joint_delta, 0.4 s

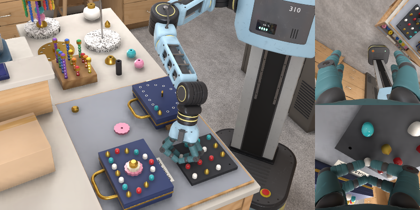R joints 86 27 -101 73 -104 62 135, 630 -134 24, 34 3 -94, -10 99 0, 9, tips 19 -12 109, 19 13 109, -19 6 108, -19 -6 108. L joints 145 38 -125 84 -51 99 -55, 474 234 343, 0 0 -100, 0 -100 0, 112, tips 19 66 131, 19 -66 131, -19 -66 131, -19 66 131. Torso joints 614. Base. Camera 1408 128 920, -71 -31 -64, -42 90 3

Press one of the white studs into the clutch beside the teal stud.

R556544527563530562489491t500502500i500498499m500498499r500501499 L500500500501500500500500 B500500500
